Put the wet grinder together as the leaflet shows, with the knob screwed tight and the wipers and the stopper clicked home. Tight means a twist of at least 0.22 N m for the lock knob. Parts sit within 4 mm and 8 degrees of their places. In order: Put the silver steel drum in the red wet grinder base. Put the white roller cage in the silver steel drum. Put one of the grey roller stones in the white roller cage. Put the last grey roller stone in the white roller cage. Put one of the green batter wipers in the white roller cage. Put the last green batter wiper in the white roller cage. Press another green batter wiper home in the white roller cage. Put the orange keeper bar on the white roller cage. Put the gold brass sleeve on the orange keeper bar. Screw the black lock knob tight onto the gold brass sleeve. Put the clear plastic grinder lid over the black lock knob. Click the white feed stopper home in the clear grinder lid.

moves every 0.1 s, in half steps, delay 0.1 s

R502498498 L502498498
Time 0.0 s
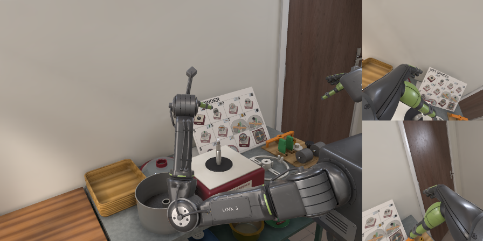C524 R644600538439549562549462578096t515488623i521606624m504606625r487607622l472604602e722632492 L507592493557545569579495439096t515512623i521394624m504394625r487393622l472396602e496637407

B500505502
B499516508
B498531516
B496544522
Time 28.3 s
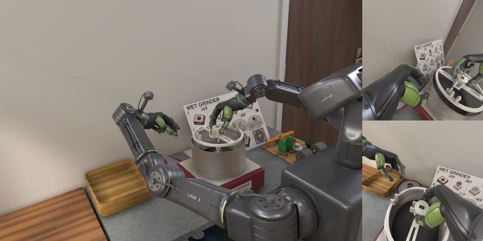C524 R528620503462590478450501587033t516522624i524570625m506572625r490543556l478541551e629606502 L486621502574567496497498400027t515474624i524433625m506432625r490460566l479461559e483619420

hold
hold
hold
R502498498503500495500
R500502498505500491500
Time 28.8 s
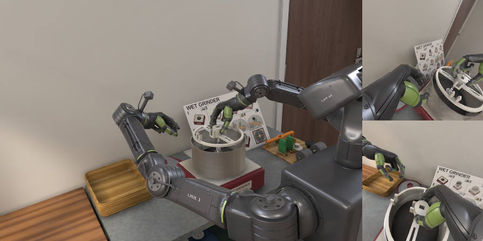C524 R528620503462590478450501587033t516522624i524570625m506572625r490543556l478541551e629607502 L486621502574567496497498400027t515474624i524433625m506432625r490460566l479461559e483619420

R498504498
R500506500
R502512500
R504520499
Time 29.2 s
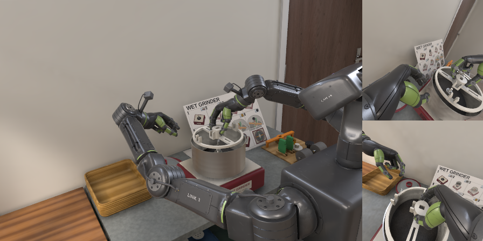C524 R528622503466592479450501587033t516522624i524570625m506572625r490543556l478541551e628606502 L486621502574567496497498400027t515474624i524433625m506432625r490460566l479461559e483619420

R504530497
R502538498
R502534498
R502528500
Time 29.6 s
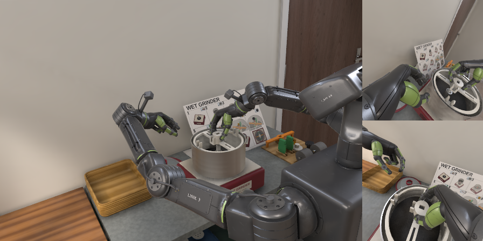C524 R528629503466592479450501587033t516522624i524570625m506572625r490543556l478541551e629610502 L486621502574567496497498400027t515474624i524433625m506432625r490460566l479461559e483619420

R502534498
R502544498e508522501
R502544498e508518501
R502540500
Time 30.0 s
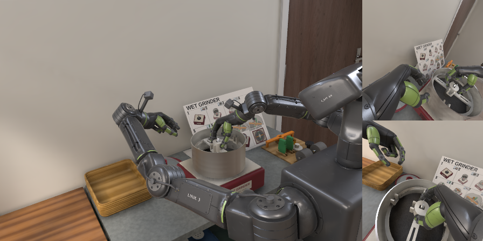C524 R528637503466592479450501587033t516522624i524570625m506572625r490543556l478541551e630614502 L486621502574567496497498400027t515474624i524433625m506432625r490460566l479461559e483619420

R502526500
R502512500
R502506498
hold
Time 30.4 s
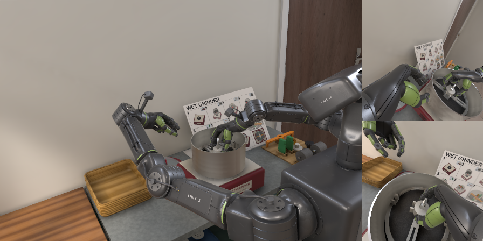C524 R528644503466592479451501587033t516522624i524570625m506572625r490543556l478541551e631617502 L486621502574567496497498400027t515474624i524433625m506432625r490460566l479461559e483620420

hold
Rt501519495i498490497m500491497
R502496500t500506499i499497499m500497499
R502494500t500499500i500501500m500501500
R502490498t500497500i501503500m500503500
R502476498t500496500i500505500m500505500
